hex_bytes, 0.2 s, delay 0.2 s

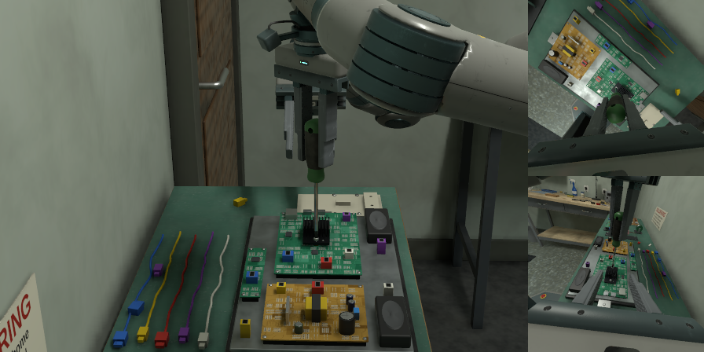R 69 484 1268, -6 47 -88, -100 0 6, 60. L 70 440 1127, 0 100 0, -69 0 72, 33. Base. Camera 629, -1 39 92, 100 2 0

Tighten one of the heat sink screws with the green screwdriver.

80080080080080080087480480E8017F67E9D51D24800800800
